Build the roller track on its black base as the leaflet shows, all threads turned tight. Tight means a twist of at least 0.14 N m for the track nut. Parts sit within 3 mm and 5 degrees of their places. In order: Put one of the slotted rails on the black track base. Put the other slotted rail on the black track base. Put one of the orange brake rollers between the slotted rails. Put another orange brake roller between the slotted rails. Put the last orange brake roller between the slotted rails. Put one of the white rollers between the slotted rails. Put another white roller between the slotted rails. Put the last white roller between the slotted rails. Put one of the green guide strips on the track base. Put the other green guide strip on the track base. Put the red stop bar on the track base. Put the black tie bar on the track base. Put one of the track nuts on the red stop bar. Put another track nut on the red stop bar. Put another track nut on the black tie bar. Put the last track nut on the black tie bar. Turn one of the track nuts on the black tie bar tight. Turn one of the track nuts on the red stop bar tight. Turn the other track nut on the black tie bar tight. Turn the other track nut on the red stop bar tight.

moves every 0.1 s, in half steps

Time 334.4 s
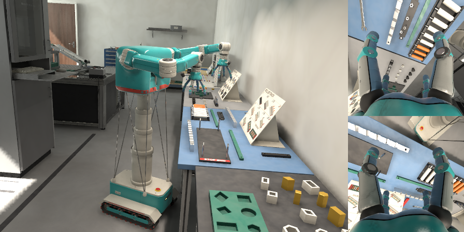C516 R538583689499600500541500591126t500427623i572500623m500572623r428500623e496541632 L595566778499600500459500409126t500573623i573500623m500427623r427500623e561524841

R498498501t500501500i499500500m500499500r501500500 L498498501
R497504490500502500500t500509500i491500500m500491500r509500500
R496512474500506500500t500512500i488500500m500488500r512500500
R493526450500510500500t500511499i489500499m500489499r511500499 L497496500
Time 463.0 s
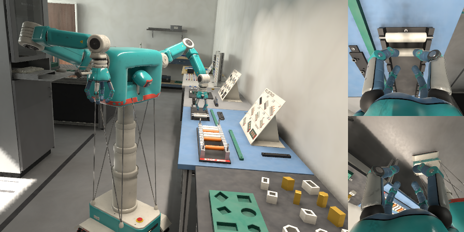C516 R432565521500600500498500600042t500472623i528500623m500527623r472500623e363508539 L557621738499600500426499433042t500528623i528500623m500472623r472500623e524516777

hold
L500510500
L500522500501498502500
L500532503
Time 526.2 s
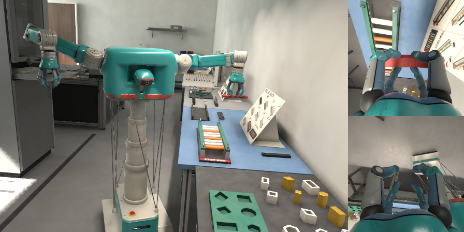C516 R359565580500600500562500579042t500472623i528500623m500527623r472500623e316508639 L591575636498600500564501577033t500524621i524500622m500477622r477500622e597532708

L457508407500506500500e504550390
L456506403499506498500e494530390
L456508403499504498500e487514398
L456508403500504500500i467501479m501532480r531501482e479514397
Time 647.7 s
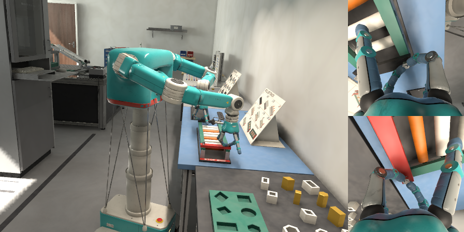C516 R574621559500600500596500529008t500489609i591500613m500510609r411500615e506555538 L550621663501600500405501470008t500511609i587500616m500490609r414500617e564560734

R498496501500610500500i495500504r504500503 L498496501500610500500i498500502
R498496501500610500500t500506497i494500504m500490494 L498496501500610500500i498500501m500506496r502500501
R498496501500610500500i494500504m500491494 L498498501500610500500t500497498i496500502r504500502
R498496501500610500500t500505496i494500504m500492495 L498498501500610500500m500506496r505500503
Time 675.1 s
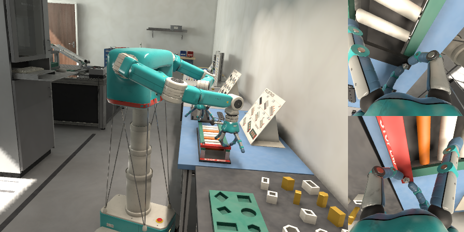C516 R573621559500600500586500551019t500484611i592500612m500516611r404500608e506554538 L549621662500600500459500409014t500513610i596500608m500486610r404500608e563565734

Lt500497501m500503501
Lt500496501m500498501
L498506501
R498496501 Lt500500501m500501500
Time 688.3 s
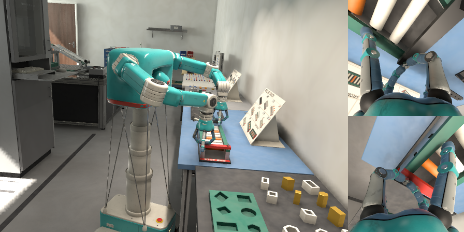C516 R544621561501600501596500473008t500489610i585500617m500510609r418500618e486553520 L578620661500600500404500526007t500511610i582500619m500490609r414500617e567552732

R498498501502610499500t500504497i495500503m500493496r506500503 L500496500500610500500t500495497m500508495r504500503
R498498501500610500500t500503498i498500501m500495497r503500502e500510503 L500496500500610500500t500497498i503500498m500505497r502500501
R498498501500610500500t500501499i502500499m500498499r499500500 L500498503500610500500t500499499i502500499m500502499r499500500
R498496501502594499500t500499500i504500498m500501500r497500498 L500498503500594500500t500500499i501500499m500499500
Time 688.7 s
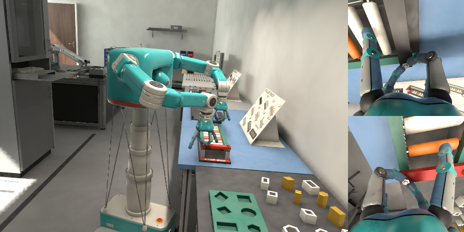C516 R544621561501600500548500412009t500488610i583500619m500511610r420500620e485556521 L578620661500600500452500588009t500512610i582500620m500489610r416500618e568549731

R498498501500518500500t500498500m500502500 L498498501500520500500t500502500m500498500
R498498501500438500500t500497500m500502500 L498498501500438500500t500503500m500498500
R498498501500400500500 L498498501500398500500i498500501
R498496501498392501500t500499500i501500499 L497496500500392500500i500500501m500498500r499500499
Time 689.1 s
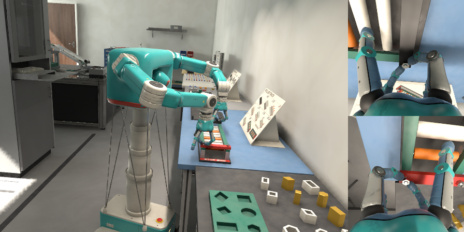C516 R544621561501600501580500440015t500485610i585500617m500513610r418500618e485556520 L578620661500600500420500560014t500514610i581500620m500486610r415500617e567550732

R498496501497390500500i499500500m500501499e506480498 L497496500500392500500
R498498501499390498500 L497498500500390500500i504500498r497500498
R500496500500390500500 L497498500500390500500t500501500i506500496r495500497
R500496500500390500500i508500494m500501501r495500497 L500496500500390500500i508500495r494500495
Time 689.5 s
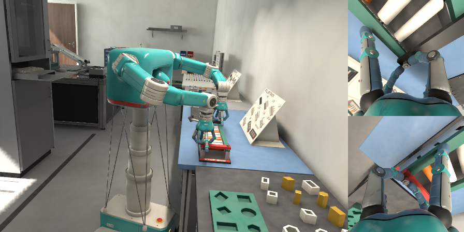C516 R544621561501600501599499517015t500485610i581500620m500514609r418500618e486553520 L578620661500600500401500483016t500515610i585500618m500485610r411500614e567553732

R500496500497390500500t500499501i510500493m500502502r493500496 L498498501500390500500t500501501i510500492m500499501
R497498500497390500500t500504501i515500489m500498502r487500491 L498498501500390500500t500497501i510500491m500503501r493500494
R498498501500390500500t500502499m500498499r490500493 L498496501500390500500t500498499m500503499r494500495
R498498501500404500500t500508495i506500495m500488493r497500498 L498498501502406499500t500492495i505500496m500513492r496500497
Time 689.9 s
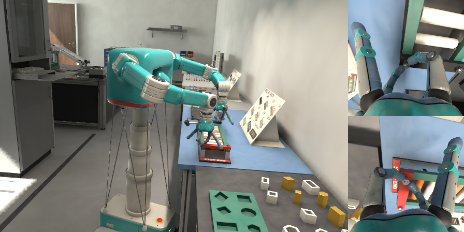C516 R544621561500600501556499583012t500487611i593500611m500513610r406500610e487551520 L578620661499600500444500417012t500513610i591500613m500488610r407500611e566556732

R498496501500480500500t500502499i504500496m500497499r497500498e503492500 L497498500502480499500t500498499i505500495m500503498r497500497
R498496501500562500500t500506497i500500499m500492496r502500502 L500496500499562498500t500494497i502500498m500508495r499500499
R497496500500602500500t500509493i498500502m500488491r505500504 L498496501497602500500t500491494i498500501m500513491r503500502
R497498500500610500500t500509494i496500503m500489492r505500504 L498496501500610500500i496500503r505500504
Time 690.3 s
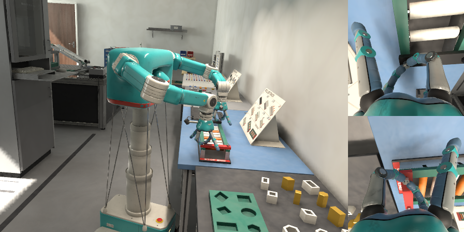C516 R544621561500600501586499552008t500489610i591500613m500511609r408500612e487551520 L578620661500600500415500448007t500511609i589500614m500490609r410500614e566555732

R498496501500610500500t500507495i496500503m500490493r505500504 L498496501500610500500t500492495i496500503m500512492r505500504
R498496501502610499500t500506497i496500503m500491495r505500504e497508500 L498496501500610500500t500493496i498500502m500510494r503500502
R498496501502610499500i495500503m500492496r506500504 L498496501500610500500t500494496i499500501m500509494r502500501
R498496501502610499500t500505497i497500502m500493496 L498496501500610500500t500495496m500508495
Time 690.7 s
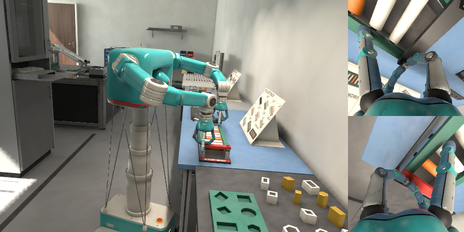C516 R544621561501600501596499473008t500489611i585500617m500511610r414500617e486553520 L578620661500600500404500527008t500511610i586500617m500490609r415500617e567552732

R498498501501610502500i498500501m500494496 L498496501500608500500t500495497m500507496r503500502
R498498501501610502500t500503498i498500501m500496497r502500501 L498498501500610500500t500497498m500505497
R498498501500610500500t500501499i499500500m500498499r499500500e500510503 L498498501500610500500t500499499m500502499r501500500
R498496501502602499500t500499500i501500499m500501500 L500496503500602500500t500501500m500500499r499500499
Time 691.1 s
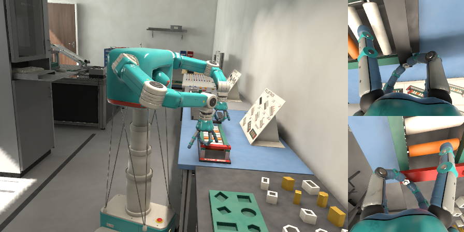C516 R544621561501600500547500412010t500488611i583500618m500511610r415500618e485556521 L578620661499600500453500588009t500512610i585500617m500489610r417500618e568549731

R498496501500564500500t500498500i502500499m500502500 L500496503500564500500t500502500m500498500
R498498501500524500500t500497500m500503500 L498498501500524500500t500503499m500498499r498500499
hold
Rt500498500 Lt500501500
Ri504500497m500501500r497500497
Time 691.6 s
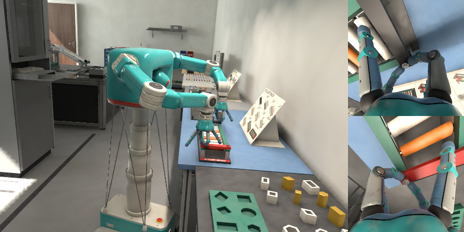C516 R544621561501600500529500404016t500485611i585500617m500514610r415500618e485557521 L578620661499600500470500596015t500515609i585500617m500486610r415500617e568548731

Rt500499500i507500495m500501500r493500495
Ri508500493m500501501r492500494
Ri507500494m500501501r492500494
R498496501500476500500i505500496r495500496 L500496500500476500500
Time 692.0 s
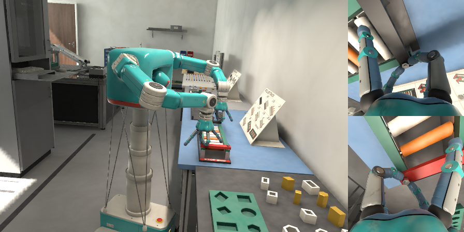C516 R544621561501600500530500404018t500484611i592500611m500515611r408500612e485557521 L578620661499600500470500595015t500515610i585500617m500486609r415500617e568548731

R498496501499434498500m500501500r496500497 L500498500500432500500
R500496500499402498500i502500499 L498498501500402500500i503500498m500499500r497500498
R500496500498390501500 L497498500500392500500t500501501i505500496m500498501r493500495
R498496501498390501500r498500498 L497496500500390500500r492500494
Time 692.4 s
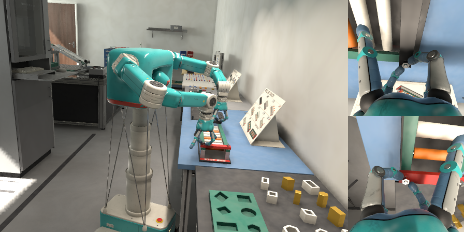C516 R544621561501600500580500440018t500484611i596500609m500516611r405500610e485555520 L578620661499600500420499560015t500515610i587500616m500486610r412500615e567550732

R498498501499390498500i501500499e503482498 L498496501500390500500t500501501r494500495
R497498500499390498500 L498498501500390500500i509500493m500499501r496500496
R498496501500390500500 L497498500500390500500r497500497
R498496501498390501500 L497496500502392499500r498500498
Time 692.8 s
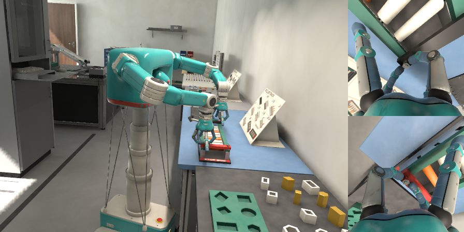C516 R544621561501600501599499517019t500484611i595500610m500516611r405500610e486552520 L578620661499600500402499483017t500516611i592500612m500484611r408500612e567553732

R500496500497390500500 L498498501502390499500i503500497r498500498
R499498498500390500500m500499500r499500499 L498498501499390498500t500499500i502500498m500501500r496500496e495520504
R498498501500390500500t500505497i500500499m500492495r500500499 L498496501499390498500t500495497i501500499m500508496r496500497
R498496501499440498500t500503500i501500499m500497500r498500498 L497496500500438500500t500497500i503500497m500503500r495500496
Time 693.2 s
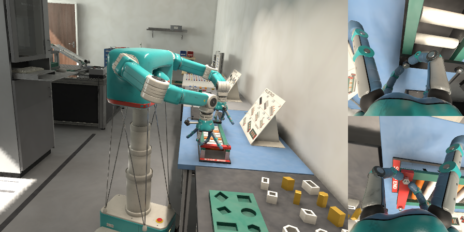C516 R544621561500600501555499583016t500485610i595500610m500514610r406500611e487550520 L578620661500600500445500417014t500514610i593500611m500486610r408500612e566556732

R498496501500526500500t500504498i501500499m500494497r498500499 L500498500500526500500t500496498i502500498m500506497r497500497
R497498500500586500500t500509494i499500500m500487491r501500500e500500500 L500498500500588500500t500492494i499500500m500512491r501500501
R498498501500606500500t500512490i496500503m500482485r504500503 L498496501500608500500t500490492i497500502m500515488r505500504
R498496501500610500500t500510492i495500504m500484487r505500504 L498496501500610500500t500492494i496500503m500513490r506500504
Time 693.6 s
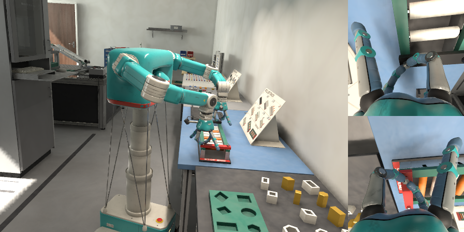C516 R544621561501600501585499552008t500489609i590500614m500511609r408500612e487551520 L578621661500600500414500448008t500511609i590500614m500490609r408500612e566555732

R497496500503610500500t500510493i496500503m500485489r505500504 L498494501500610500500t500492495i497500502m500512492r506500504
R498496501503610500500t500509494m500486490r506500504 L498494501500610500500t500492496i498500501m500511493r506500504
R497496502500610500500t500508495i498500501m500487491r506500504 L498496501500610500500t500493496r506500504
R497496502500610500500m500488492r506500504 L498496501500610500500t500494496i501500499m500510493r506500503
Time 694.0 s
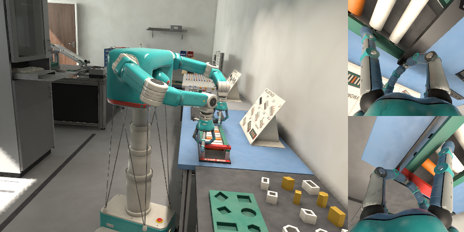C516 R544621561501600500596499473008t500489610i585500618m500511609r414500616e486554520 L578620661500600500404500527007t500511610i582500619m500490609r415500617e567552732

R498496501502610499500t500507496m500489493r506500503e498508501 L500496503498608501500t500495496m500508494r506500503
R498496501503610500500t500503498i502500499m500494497r501500501 L500496503498610501500t500497498i502500499m500504497r501500501
R498498501501610502500t500500499m500499500r497500498 L500496500500610500500t500499500i501500499m500501500r496500498
R498498501500562500500t500499499m500501499 L500496500500560500500t500502500m500499500
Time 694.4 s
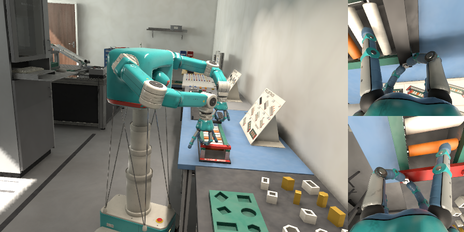C516 R544621561501600501547500412009t500488610i583500619m500511610r417500618e485556521 L578620661499600500453499588009t500511610i582500620m500489610r418500619e568549731

R498498501499476498500t500497499m500503499 L498498501500474500500t500503500m500498500
R498498501499414498500t500498500 L498498501500414500500i499500501m500498499
R498496501500392500500 L497498500500394500500i499500501r499500499
R498496501498388501500 L497498500500390500500t500501500i500500501m500499500r498500499
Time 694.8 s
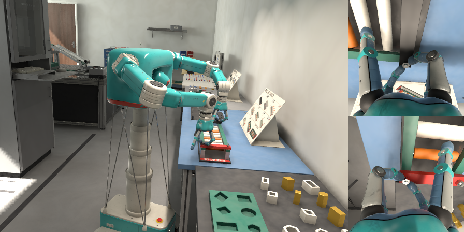C516 R544621561501600501580500440015t500486610i584500618m500514609r415500617e485555520 L578620661499600500420499560014t500514610i582500620m500487609r416500617e567550732

R500498500497390500500e507482500 L498496501502390499500i502500498
R500498500500390500500 L498498501502390499500i503500498
R497496500500390500500t500499500i505500496m500501501r495500497 L497498500500390500500i505500497m500499501r498500498
R497496500499390498500t500499501i508500494m500502502r492500495 L497496500499390498500t500501500i508500495m500498501r494500496
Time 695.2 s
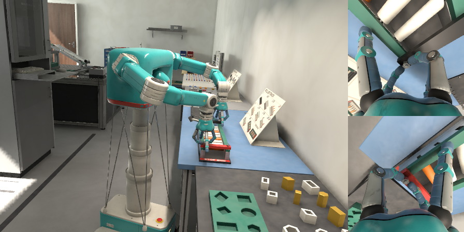C516 R544621561501600501599499517015t500485610i585500617m500514609r413500616e486552520 L578620661499600500401499483015t500515610i584500618m500486610r413500616e567553732

R498496501497390500500t500499501i506500495r492500494 L498496501499390498500t500501501i509500493r493500494
R498498501498390501500i510500492m500501501r494500495 L498498501500390500500t500499500i510500492m500501500r492500494
R500498500500392500500t500505497i507500494m500493496r497500497 L498498501500390500500t500493496i505500496m500510494r498500498
Rt500503500i507500494m500497500r497500497 L498498501500438500500t500499500i505500495m500501500r497500497
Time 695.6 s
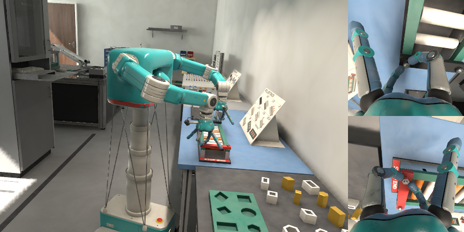C516 R544621561500600501556499583015t500486610i593500612m500514610r406500610e487550520 L579620661500600500445500416012t500513610i593500611m500487609r406500610e566556732

R498496501500526500500t500504498i503500498m500494497r499500499e503494500 L498498501500526500500t500494496i501500499m500510494r501500501
R498496501500588500500t500508495i498500502m500487491r504500503 L498496501500588500500t500490493i498500502m500515489r504500504
R498496501500608500500t500511491i494500505m500483486r505500504 L500496500500608500500t500489492i495500504m500516488
R498498501500610500500t500510492i493500506m500485488r505500504 L497496500500610500500t500489493i495500504m500515489r505500504
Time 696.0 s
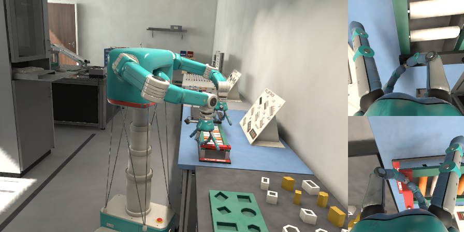C516 R544621561500600501586499551009t500488610i593500611m500511609r408500612e487551520 L579620661499600500414500448008t500511609i591500613m500490609r408500613e566554732

R497498502502608499500t500511492i494500505m500485489r505500504 L498496501500610500500t500490494i495500504m500514490r505500504
R497496502502610499500t500510493i495500504m500487491r505500504 L498496501500610500500t500491494i496500503m500513491r505500504
R498496501501610502500t500509494i496500503m500488492r506500504e498508501 L498496501500610500500t500493495i497500502m500512492r505500503
R498498501501610502500t500508494m500489492r506500504 L500496503500610500500t500494496m500510493r503500502
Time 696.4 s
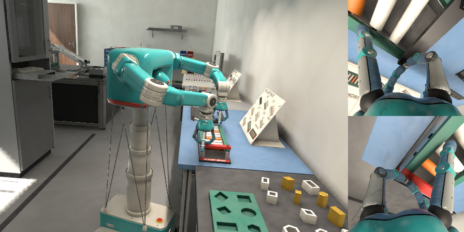C516 R544621561501600501596500473009t500489610i587500616m500511609r413500616e486553520 L578620661500600500404500527008t500511610i586500617m500489609r414500617e567551732

R498498501502610499500t500507495i498500501m500490493r506500504 L500496503498608501500i499500501m500509494r502500501
R498498501502610499500t500504498i499500500m500495497r501500501 L500498503500608500500t500497498m500505497r500500501
R498498501500608500500t500501500i501500499m500499500r497500498 L500498503500610500500t500500499i501500500m500501500r499500499
R498498501500586500500t500498500i501500499m500501500e498508501 L500496503500586500500t500502500m500499500
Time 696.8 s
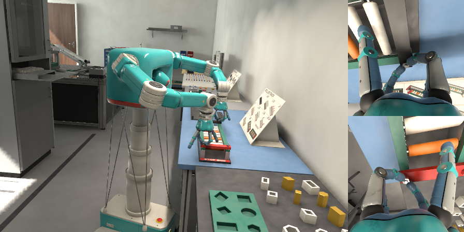C516 R544621561501600500547500412009t500488610i585500617m500511610r416500618e485557521 L578620661499600500453500588009t500512610i585500617m500489610r415500617e568549731

R498498501500542500500t500497500i500500501m500503500 L498498501500542500500t500503500m500498500
R498496501500512500500 L498498501m500498499r497500498
R498496501
Ri501500500
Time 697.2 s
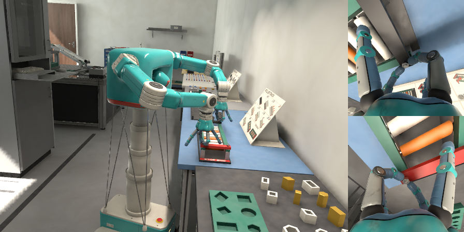C516 R544621561501600500529500404015t500485610i585500618m500514610r414500616e485557521 L578620661499600500470500596014t500514610i586500617m500486610r417500619e568548731

R500498500500474500500t500499500i506500495m500501501r495500496 L497498500500476500500r497500498
R500498500500432500500i507500495m500502501r493500494 L497498500500432500500
R498496501500402500500i507500494r492500494 L498496501500402500500i504500497m500499501r496500497
R497496500499392498500t500499501i507500495r494500495 L498496501500392500500t500501501i507500495m500498501
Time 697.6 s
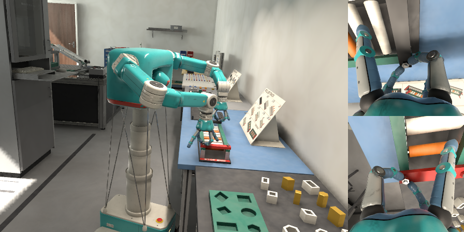C516 R544621561501600501566500425017t500485610i589500614m500515610r408500612e485556521 L578620661499600500434500575015t500515610i587500616m500486610r415500618e568550732

R498498501499390498500i504500497m500501501 L499498498500390500500i508500494r491500493
R498498501498390501500i503500497r499500499e507482500 L499498498500390500500t500501501i506500495r492500494
R500498500498390501500i504500497r497500497 L498498501500392500500i504500496m500499501
R500496500499390498500r497500497 L498498501500390500500t500501500
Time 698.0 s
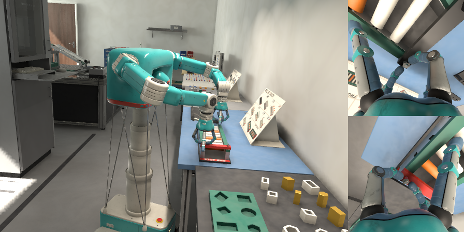C516 R544621561500600501600500496019t500484611i592500612m500516611r406500611e486552520 L579620661499600500400499503017t500515611i593500611m500484610r409500613e567552732

R497496500499390498500r497500497 L497496500500390500500i503500497r497500497
R497496500498390501500i503500497 L497496500502390499500r497500497
R498498501498390501500t500501499m500499499 L498498501502390499500t500499500m500501500r497500497
R500498503500390500500t500506496i501500499m500492495r498500499 L498498501500390500500t500494497i502500498m500508495r497500497
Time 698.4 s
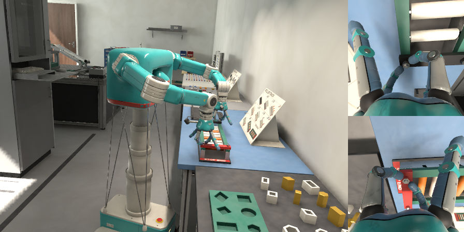C516 R544621561500600501571499570019t500484611i594500611m500516611r407500611e487551520 L578620661500600501429500429018t500516611i593500611m500484611r408500612e566555732

R498498501500438500500t500503500i503500498m500497500r497500497 L498498501499440498500t500497500i503500497m500503500r496500496
R499496498500526500500t500504498i502500498m500494497r498500498e499496498 L498496501499526498500t500496498i503500498m500507497r497500497
R497496500500588500500t500508494i499500500m500488491r502500502 L498496501500586500500t500491494i501500499m500513491r499500499
R498498501500608500500t500511490i495500504m500483485r505500504 L500498500500608500500t500489491i497500502m500517486r502500502
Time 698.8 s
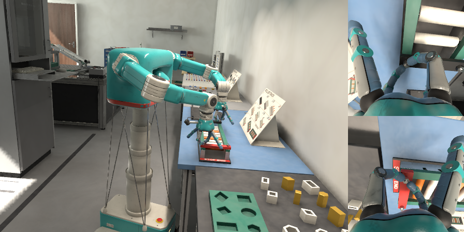C516 R544621561500600501574499568010t500488609i594500610m500511609r405500609e487550520 L578620661500600500427500432009t500512610i594500611m500489609r409500613e566555732

R498498501502610499500t500510493i495500504m500485488 L500496500500610500500t500491492i495500504m500514488r504500503
R498496501502610499500i495500504m500484488r505500504 L498496501500610500500t500491494i495500504m500514490r504500503
R498496501500610500500i495500504m500485490r505500504e497506500 L498496501500608500500t500492495i495500504m500513492r504500502
R498498501500610500500t500509494i494500504m500486490r506500504 L498496501500610500500i494500504m500512492r503500502
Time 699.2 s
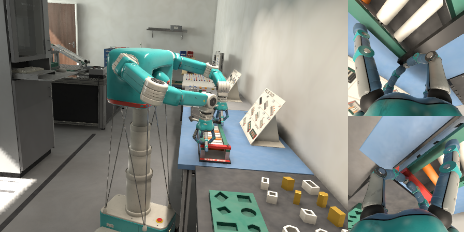C516 R544621561501600501600499493009t500489609i588500615m500511609r411500614e486553520 L579620661500600500400500506008t500511610i588500615m500490609r413500616e567552732

R498498501502610499500t500508494i494500504m500487491r506500504 L498496501500610500500t500493496i496500503m500511493r504500502
R498498501502608499500t500507495i494500504m500489492 L498496501500610500500t500494496m500509494r505500503
R498498501501608502500t500504497i499500501m500494496r500500501 L500496503500610500500t500497498i501500500m500505497r502500501
R498498501501610502500t500501500i503500498m500499500r497500498e500510503 L500496503500610500500t500500499i501500499m500501500r498500499
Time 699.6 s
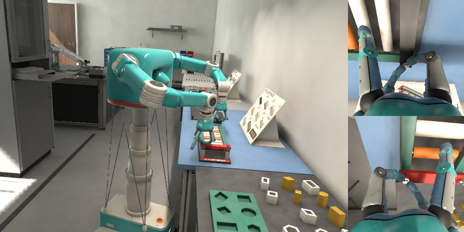C516 R544621561501600500564500423009t500488610i583500619m500511609r416500618e485556521 L578620661500600500436500577009t500512610i585500618m500489610r418500619e568549731

R498498501502562499500t500498500m500501500 L500496503500560500500t500502500m500499500
R498498501499474498500t500497500m500503500r498500498 L498498501501474502500t500503499m500498499
R498498501499414498500r496500497 L498498501501414502500t500503500i503500498m500498499
R498498501500394500500r496500497 L497498500500394500500t500501500
